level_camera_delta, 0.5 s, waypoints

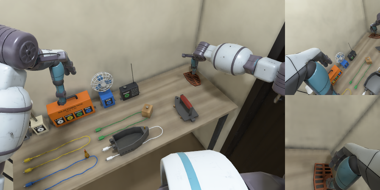R 299 839 1009, 0 100 0, 23 -1 97, 34, tips 22 31 153, 34 85 155, 9 86 155. L -282 431 470, 0 100 0, 8 0 -100, 119, tips 21 14 152, 30 -130 154, 6 -130 154. Camera 927, -4 73 68, 100 6 0

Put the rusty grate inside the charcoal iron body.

R502529501500500500482t500508500i500487500m500490500 L500500500
